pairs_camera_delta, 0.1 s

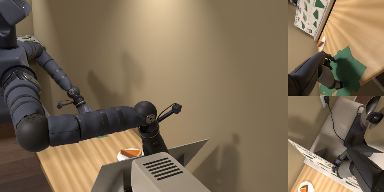R 49 200 1133, -5 33 94, 41 87 -28, 0, tips 15 38 124, 20 51 126, 5 51 125, -12 50 121, -28 48 109. L -295 180 1836, 27 80 54, -48 -37 80, 48, tips 15 -3 125, 15 -90 126, 6 -44 75, -10 -40 66, -22 -39 60. Camera 926, 6 -92 -39

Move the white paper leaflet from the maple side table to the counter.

R: position x=-1 y=+7 z=+1 rotation rx=+0.5 ry=-0.2 rz=+0.4 thumb thumb_x=+5 thumb_y=+29 thumb_z=-14 index index_x=+0 index_y=-16 index_z=-7 middle middle_x=-1 middle_y=-3 middle_z=-1 ring ring_x=+1 ring_y=-4 ring_z=-2 little little_x=+0 little_y=+0 little_z=+1 | L: position x=-1 y=+3 z=+1 rotation rx=+0.0 ry=+0.0 rz=-0.1 grip=+1 thumb thumb_x=+0 thumb_y=+0 thumb_z=+0 index index_x=+0 index_y=+0 index_z=+0 middle middle_x=+0 middle_y=+0 middle_z=+0 ring ring_x=+0 ring_y=+0 ring_z=+0 little little_x=+0 little_y=+0 little_z=+0
